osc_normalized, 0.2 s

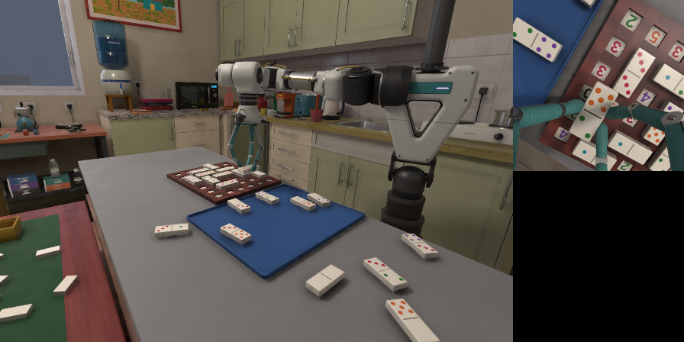R 339 -473 76, 0 0 -100, -23 -97 0, 25, tips 0 -27 199, 11 11 197, -11 11 197. Base. Camera 1035 11 330, -80 -52 -30, -55 84 2

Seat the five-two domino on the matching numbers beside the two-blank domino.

[-0.075, -0.064, -0.002, -0.001, 0.000, -0.225, 0.88, 0.000, 0.000, 0.000, 0.001, -0.007, 0.001, -0.004, -0.008, 0.000, 0.000, 0.000, 0.000]
